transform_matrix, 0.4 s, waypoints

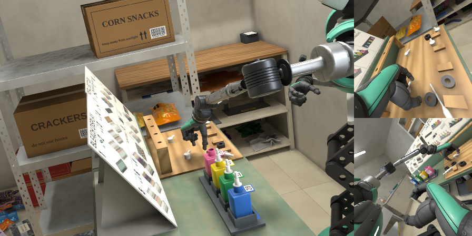R 197 -6 183, -59 80 -1, 81 59 -1, 51, tips 15 14 124, 24 80 126, 6 80 125, -10 40 66, -21 39 60. L 600 133 51, 0 0 -100, -84 53 0, 31, tips 15 -15 124, 16 -78 126, 6 -43 74, -10 -40 66, -22 -39 59. Base. Camera 68 1492 707, 38 -86 -34, -92 -34 -17
right matrix: -0.003 0.805 -0.593 0.197 0.015 0.593 0.805 -0.006 1.000 -0.007 -0.014 0.183; gripper: 0.051; thumb: 0.015 0.014 0.124; index: 0.024 0.080 0.126; middle: 0.006 0.080 0.125; ring: -0.010 0.040 0.066; little: -0.021 0.039 0.060
left matrix: -0.535 -0.845 -0.002 0.600 -0.845 0.535 0.003 0.133 -0.001 0.003 -1.000 0.051; gripper: 0.031; thumb: 0.015 -0.015 0.124; index: 0.016 -0.078 0.126; middle: 0.006 -0.043 0.074; ring: -0.010 -0.040 0.066; little: -0.022 -0.039 0.059
base: 0.000 0.000 0.000

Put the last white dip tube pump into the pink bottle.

right matrix: -0.003 0.805 -0.593 0.197 0.015 0.593 0.805 -0.005 1.000 -0.006 -0.014 0.183; thumb: 0.015 0.013 0.124; middle: 0.006 0.079 0.125
left matrix: -0.179 -0.984 -0.015 0.569 -0.979 0.179 -0.100 0.141 0.101 -0.003 -0.995 0.053; gripper: 0.022; thumb: 0.015 -0.023 0.124; index: 0.016 -0.070 0.125; ring: -0.010 -0.040 0.065; little: -0.021 -0.039 0.058
